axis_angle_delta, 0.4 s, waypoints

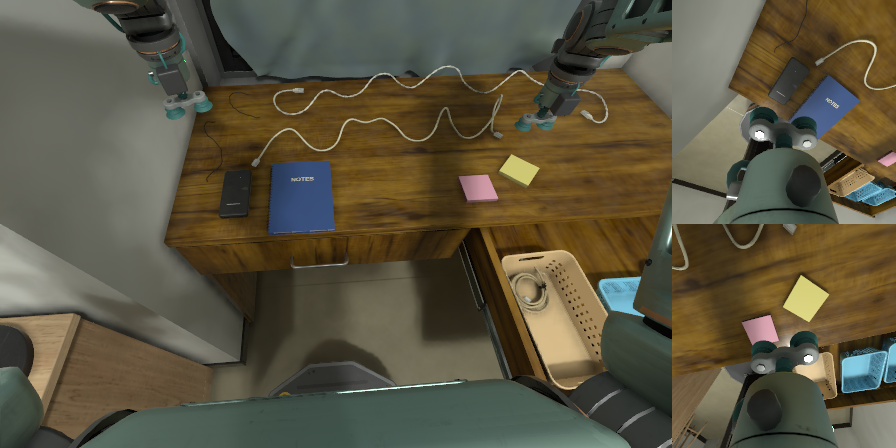R 609 -462 931, -1 0 -100, 0 -100 0, 40. L 601 221 1016, 0 -1 -100, 33 -94 0, 40. Camera 119 -5 1372, 53 -4 -85, -8 -100 0

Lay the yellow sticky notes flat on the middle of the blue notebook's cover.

right position: 1.2 -4.9 -6.5; rotation: 0.01 0.02 -1.00 0.5
left position: -0.5 2.3 0.0; rotation: 0.08 -0.03 1.00 5.5
